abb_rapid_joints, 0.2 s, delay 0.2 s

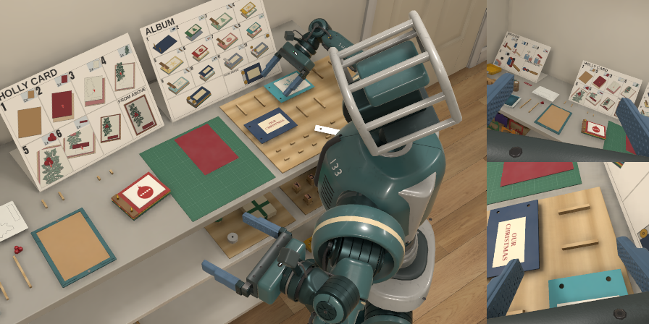R joints -14 52 36 73 -77 89 -85, 363 -542 892, 51 61 -60, 77 -64 1, 100. L joints 8 60 78 138 -76 87 18, 272 359 1327, 93 -35 -7, -35 -94 1, 110. Torso joints 413. Base. Camera 100 991 2287, 15 -64 -75, -97 -24 1
T_ROB_R: MoveAbsJ [-14.3,52.5,36.3,72.6,-77.0,88.9,-84.8], vmax, fine, tool0;
T_ROB_R: g_MoveTo 99.9;
T_ROB_L: MoveAbsJ [7.9,59.7,78.2,138.1,-75.6,87.2,17.6], vmax, fine, tool0;
T_ROB_L: g_MoveTo 110.0;
Set_torso [412.6];
Set_base [0.0,0.0,0.0];

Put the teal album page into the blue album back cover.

T_ROB_R: MoveAbsJ [-14.7,55.4,38.4,63.9,-75.6,92.6,-90.5], vmax, fine, tool0;
Set_base [0.1,0.0,0.0];
